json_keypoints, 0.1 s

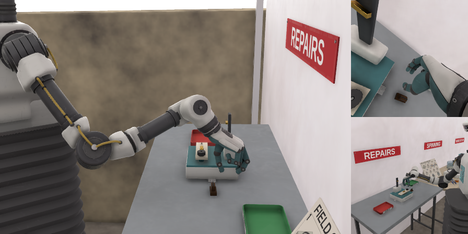R 517 -484 69, 0 0 -100, 83 -56 0, 34, tips 15 22 124, 24 72 125, 7 71 125, -10 40 66, -22 39 60. Base. Camera -153 -1356 591, 46 83 -31, 87 -49 -2
{"arm": {"points": [517.2, -484.2, 189.0, 494.9, -468.8, 69.0, 539.6, -499.3, 69.0], "thumb": [14.5, 22.3, 124.2], "index": [24.0, 71.5, 125.1], "middle": [6.8, 71.3, 125.0], "ring": [-9.9, 40.4, 65.7], "little": [-21.6, 39.0, 59.8]}, "base": [0.0, 0.0, 0.000]}

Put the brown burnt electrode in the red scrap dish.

{"arm": {"points": [508.5, -483.4, 186.7, 486.0, -468.2, 66.7, 530.9, -498.1, 66.6], "thumb": [14.7, 22.5, 124.2], "index": [23.9, 72.0, 125.1], "middle": [6.8, 71.7, 125.4], "ring": [-9.9, 40.4, 65.6], "little": [-20.9, 38.9, 59.1]}}
